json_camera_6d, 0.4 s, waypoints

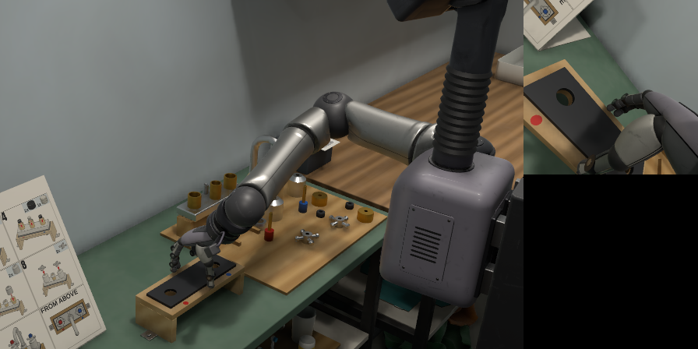R -128 186 1515, -8 89 44, -81 -32 50, 73, tips 12 -2 105, 20 81 105, 5 84 105, -8 34 55. Base. Camera 928, 7 -89 -45
{"arm": {"position": [-0.128, 0.186, 1.515], "rotation": [-0.586, 0.314, -0.747, -0.806, -0.317, 0.499], "gripper": 0.073, "thumb": [0.012, -0.002, 0.105], "index": [0.020, 0.081, 0.105], "middle": [0.005, 0.084, 0.105], "ring": [-0.008, 0.034, 0.055]}, "base": [0.000, 0.000, 0.000]}

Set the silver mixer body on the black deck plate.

{"arm": {"position": [-0.115, 0.086, 1.625], "rotation": [-0.586, 0.319, -0.744, -0.807, -0.313, 0.501], "gripper": 0.066, "thumb": [0.013, 0.000, 0.105], "index": [0.020, 0.078, 0.105], "middle": [0.005, 0.078, 0.105], "ring": [-0.008, 0.034, 0.056]}, "base": [0.000, 0.000, 0.000]}
